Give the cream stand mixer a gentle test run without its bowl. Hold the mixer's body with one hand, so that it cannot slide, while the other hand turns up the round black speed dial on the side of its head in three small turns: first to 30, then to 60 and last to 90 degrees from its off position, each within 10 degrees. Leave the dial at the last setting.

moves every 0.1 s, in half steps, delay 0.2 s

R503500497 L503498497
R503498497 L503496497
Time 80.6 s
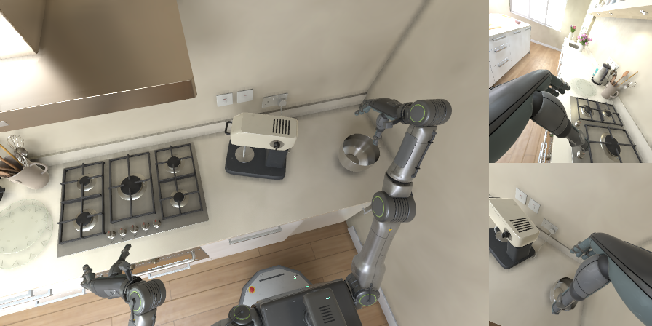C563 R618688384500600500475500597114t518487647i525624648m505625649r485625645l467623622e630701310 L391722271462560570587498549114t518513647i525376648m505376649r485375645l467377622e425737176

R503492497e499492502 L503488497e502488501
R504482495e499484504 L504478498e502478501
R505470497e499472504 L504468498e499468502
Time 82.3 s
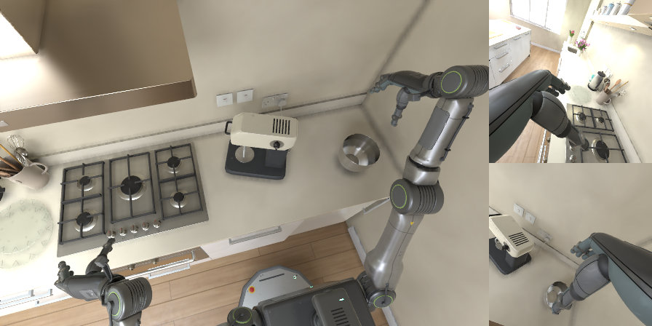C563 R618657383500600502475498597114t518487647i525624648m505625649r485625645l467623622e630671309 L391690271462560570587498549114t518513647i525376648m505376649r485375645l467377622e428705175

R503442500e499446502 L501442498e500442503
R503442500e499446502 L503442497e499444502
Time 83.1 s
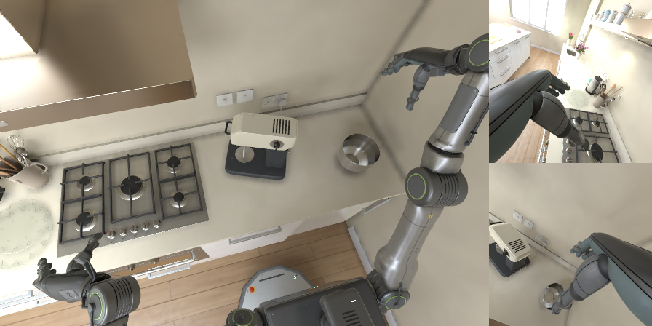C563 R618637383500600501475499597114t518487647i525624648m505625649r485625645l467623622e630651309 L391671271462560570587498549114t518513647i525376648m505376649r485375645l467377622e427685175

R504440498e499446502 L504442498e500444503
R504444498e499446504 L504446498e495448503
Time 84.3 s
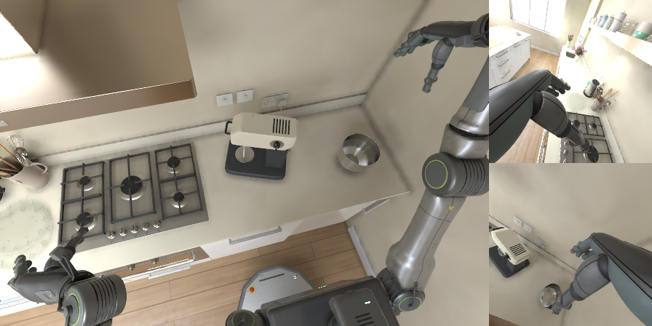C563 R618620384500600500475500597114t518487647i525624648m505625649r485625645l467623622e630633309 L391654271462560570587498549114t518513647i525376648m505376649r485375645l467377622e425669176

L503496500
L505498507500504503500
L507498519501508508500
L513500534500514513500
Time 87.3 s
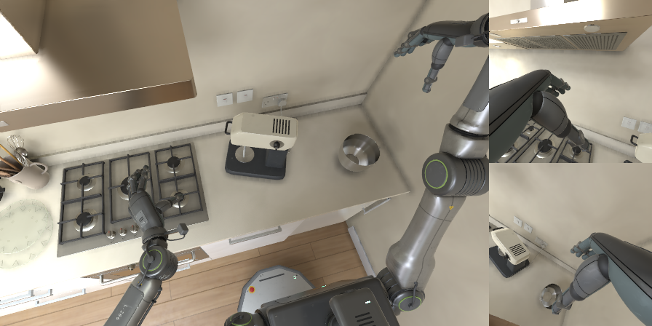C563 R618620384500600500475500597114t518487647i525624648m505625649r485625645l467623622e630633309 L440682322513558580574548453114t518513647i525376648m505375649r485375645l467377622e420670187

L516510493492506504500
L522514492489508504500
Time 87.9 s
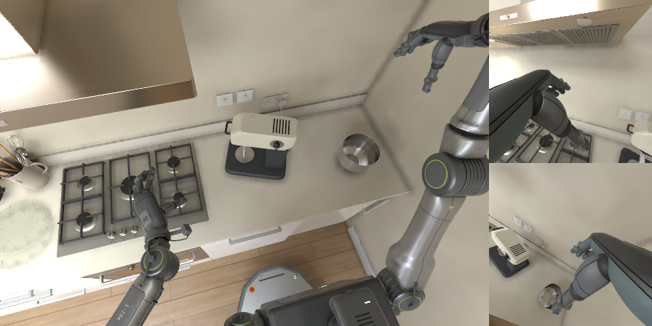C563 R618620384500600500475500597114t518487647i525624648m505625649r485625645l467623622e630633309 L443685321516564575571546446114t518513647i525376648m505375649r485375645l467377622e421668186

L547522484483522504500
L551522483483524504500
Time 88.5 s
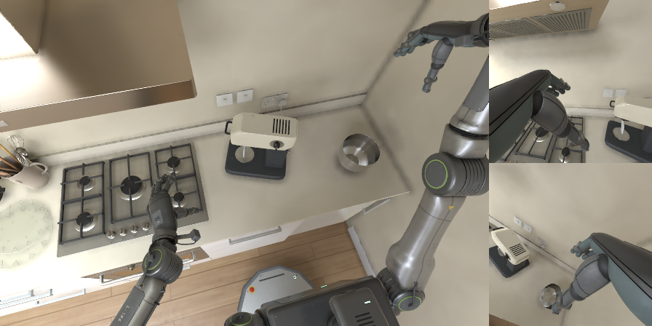C563 R618620384500600500475500597114t518487647i525624648m505625649r485625645l467623622e630633309 L456692317527575560557539427114t518513647i525376648m505375649r485375645l467377622e424665185

L566502480493530502500
L563496480494530501500
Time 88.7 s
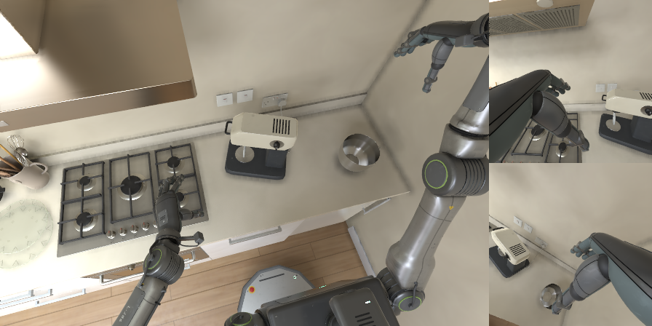C563 R618620384500600500475500597114t518487647i525624648m505625649r485625645l467623622e630633309 L461693315531577555550536421114t518513647i525376648m505375649r485375645l467377622e427662184

L562490482498528499500
L561484483503528500500
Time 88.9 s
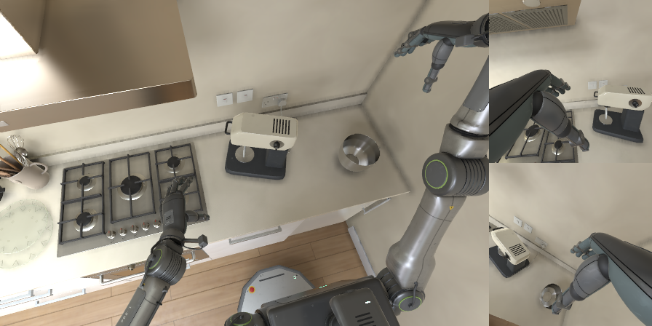C563 R618620384500600500475500597114t518487647i525624648m505625649r485625645l467623622e630633309 L467693314535579550542535416114t518513647i525376648m505375649r485375645l467377622e429660184

L560480487506526499500
L556476489508524499500
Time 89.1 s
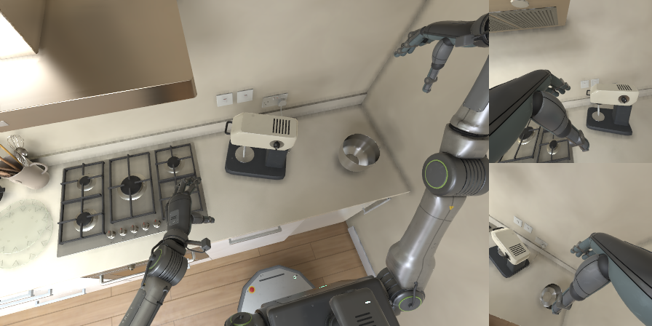C563 R618620384500600500475500597114t518487647i525624648m505625649r485625645l467623622e630633309 L472693312539579547535534413114t518513647i525376648m505375649r485375645l467377622e431658183

L552470491511520499500
L546466494515518497500
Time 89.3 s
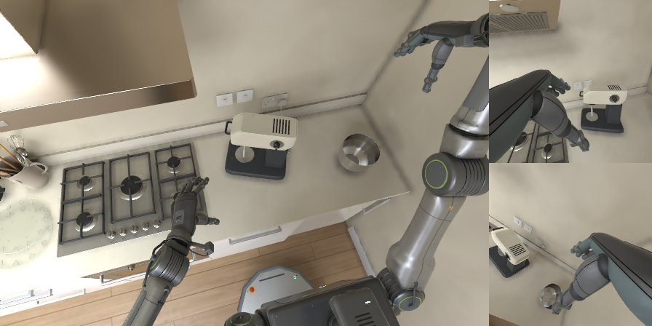C563 R618620384500600500475500597114t518487647i525624648m505625649r485625645l467623622e630633309 L477691311543578545528536411114t518513647i525376648m505375649r485375645l467377622e434656182

L539464496517516498500
L533464498517512498500
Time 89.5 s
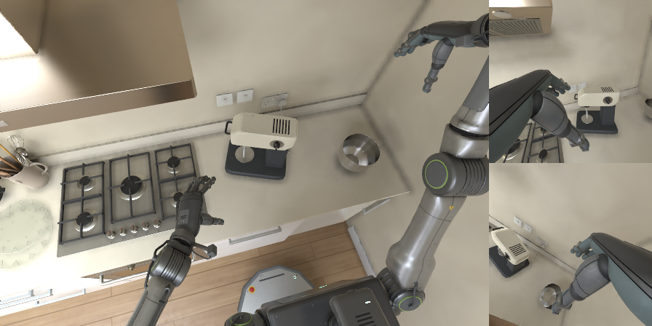C563 R618620384500600500475500597114t518487647i525624648m505625649r485625645l467623622e630633309 L482688311545577545523539411114t518513647i525376648m505375649r485375645l467377622e436653182

L527464502518508500500
L523462504518506500500
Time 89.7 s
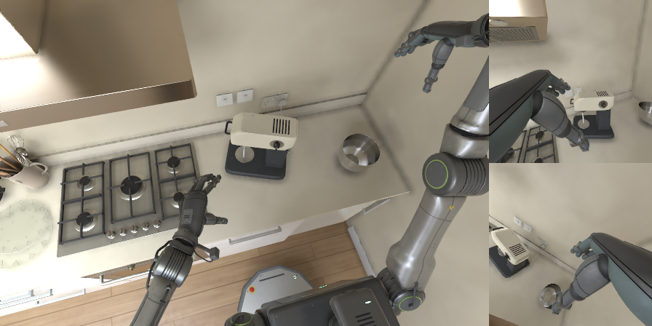C563 R618620384500600500475500597114t518487647i525624648m505625649r485625645l467623622e630633309 L485685311548574547519543412114t518513647i525376648m505375649r485375645l467377622e438652182

L517464504518504500500
L512464505517500501500
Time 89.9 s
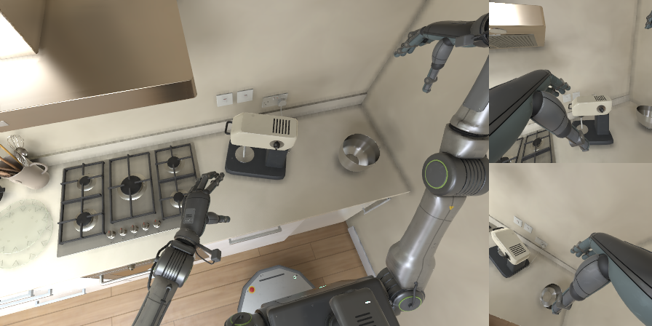C563 R618620384500600500475500597114t518487647i525624648m505625649r485625645l467623622e630633309 L487682312549572550517548414114t518513647i525376648m505375649r485375645l467377622e441650181

L509468505517498501500
L506470505514496502500
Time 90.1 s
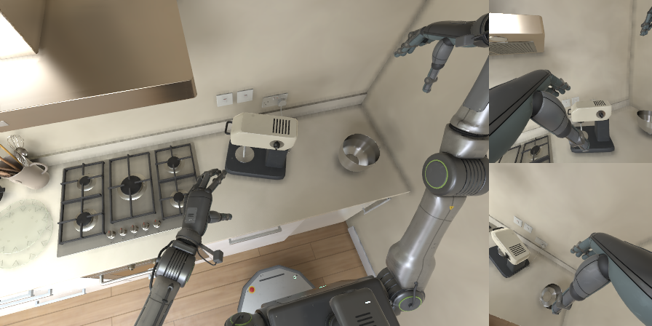C563 R618620384500600500475500597114t518487647i525624648m505625649r485625645l467623622e630633309 L489679312549569553516553417114t518513647i525376648m505375649r485375645l467377622e442649181

L502474504514496502500
L499478504513494503500
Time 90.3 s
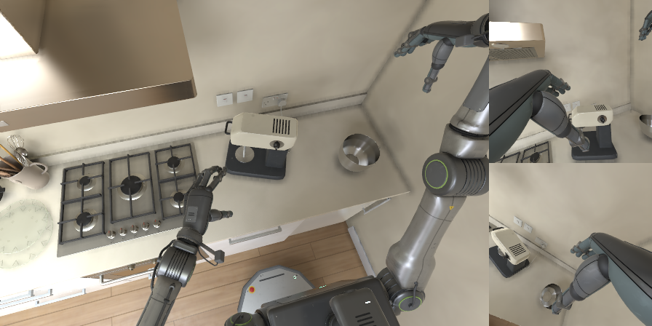C563 R618620384500600500475500597114t518487647i525624648m505625649r485625645l467623622e630633309 L489676314548567556516556419114t518513647i525376648m505375649r485375645l467377622e444647181

L497482503512494502500
L497484500510494501500
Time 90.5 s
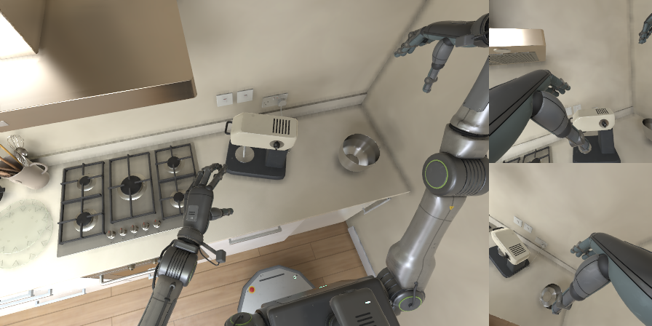C563 R619620384500600500475500597114t518487647i525624648m505625649r485625645l467623622e630633309 L490673315547565559517559421114t518513647i525376648m505375649r485375645l467377622e446646181

L496488499507496501500
L497490497506496502500
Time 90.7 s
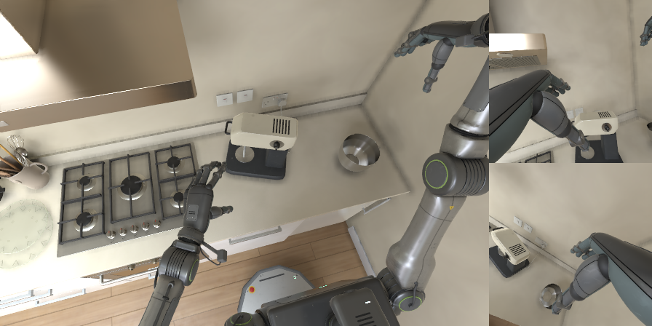C563 R618620384500600500475500597114t518487647i525624648m505625649r485625645l467623622e630633309 L489672316546564562518562424114t518513647i525376648m505375649r485375645l467377622e448645181

hold
L501496496
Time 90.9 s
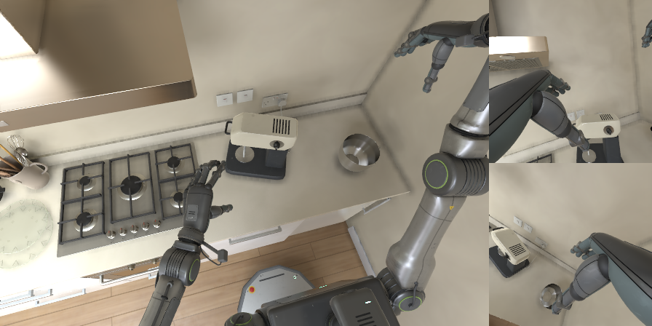C563 R618620384500600500475500597114t518487647i525624648m505625649r485625645l467623622e630633309 L489671316545562564518564425114t518513647i525376648m505375649r485375645l467377622e448645181

hold
hold
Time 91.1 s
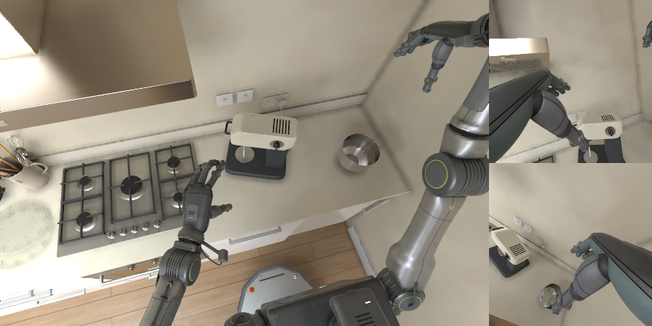C563 R618620384500600500475500597114t518487647i525624648m505625649r485625645l467623622e630633309 L489670316544562565519565426114t518513647i525376648m505375649r485375645l467377622e448645181

hold
hold
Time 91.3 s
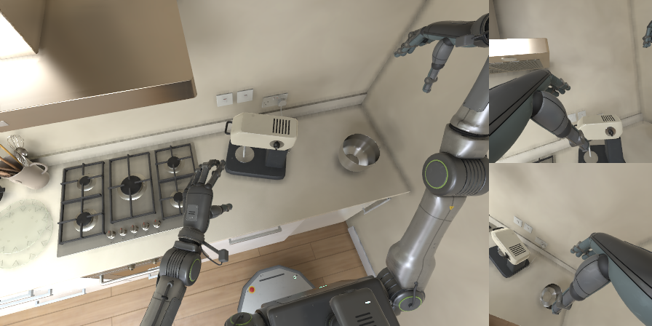C563 R618620384500600500475500597114t518487647i525624648m505625649r485625645l467623622e630633309 L489670316544562565519565426114t518513647i525376648m505375649r485375645l467377622e449645181

hold
hold
L502498491
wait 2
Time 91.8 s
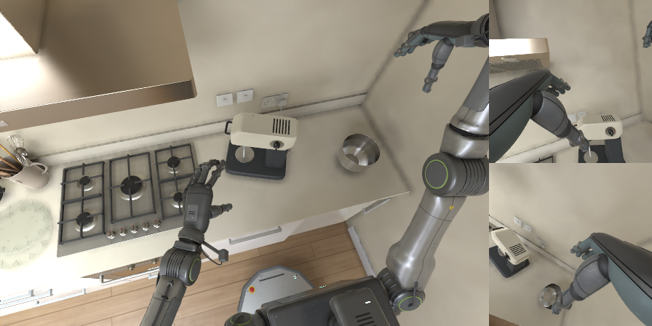C563 R618620384500600500475500597114t518487647i525624648m505625649r485625645l467623622e630633309 L489670316544562565519565426114t518513647i525376648m505375649r485375645l467377622e449645181

hold
hold
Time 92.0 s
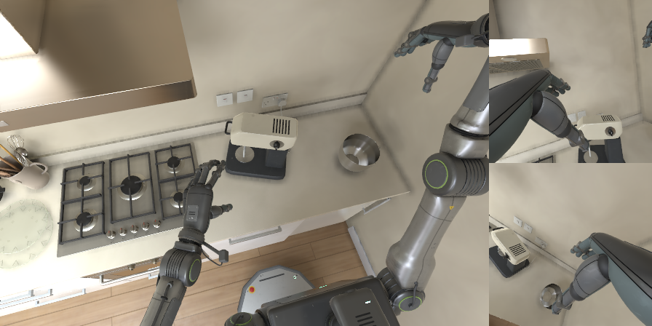C563 R618620384500600500475500597114t518487647i525624648m505625649r485625645l467623622e630633309 L489670316544562565519565426114t518513647i525376648m505375649r485375645l467377622e449645180

Rt504502501i500502499
Rt536525502i501512495m500509499r500503499
Rt566560488i504530483m500522496r499514495l497504497
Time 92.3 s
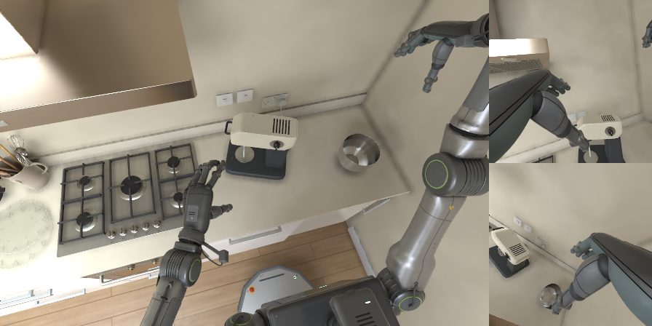C563 R618620384500600500475500597114t518487647i525624648m505625649r485625645l467623622e630633309 L489670316544562565519565426114t518513647i525376648m505375649r485375645l467377622e448645180

Rt564591465i505538476m500539486r497524490l493512492
Rt522602446i505533474m501545476r495534481l488521482
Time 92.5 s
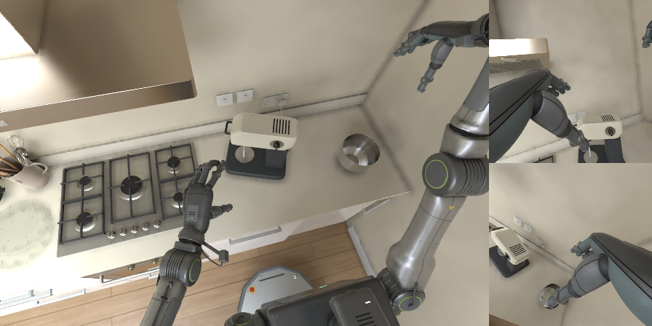C563 R618620384500600500475500597111t541501650i526630646m505630649r485627644l466623622e630633309 L489670316544562565519565426114t518513647i525376648m505375649r485375645l467377622e448645180

Rt482579453i503518484r495531478l489521480
Ri502508491m500516486l493511488
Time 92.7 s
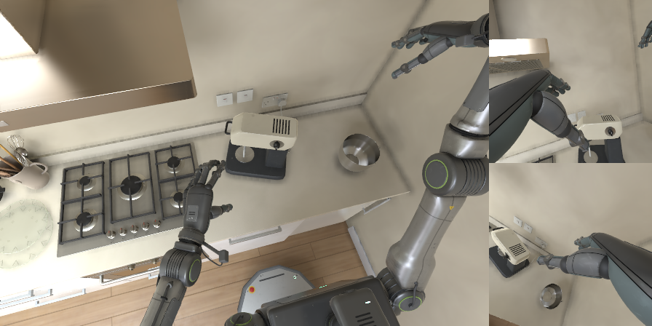C563 R618620384500600500475500597077t593562625i529655631m505658640r483645637l462630618e630633309 L489670316544562565519565426114t518513647i525376648m505375649r485375645l467377622e448645180

Rt487513492i501505494r499509491l497504494
Rt493504499r500504496l498503496
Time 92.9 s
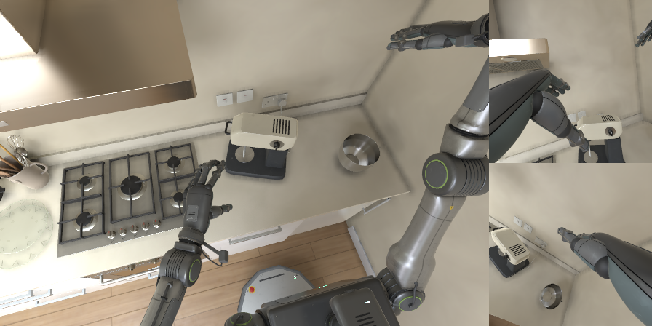C563 R618620384500600500475500597039t578615594i531665623m505679625r480666622l455643606e630633309 L489670316544562565519565426114t518513647i525376648m505375649r485375645l467377622e448645180

R499506504502496501500t496502500m500501499l499503496e500512518 L494498495503504503500t500497501i500503501m500503500r500503500l500502501
R489516522502490504500i501505493e502530541 L481500495508512506500t500494501i500506501m500507500r500507500l500505503
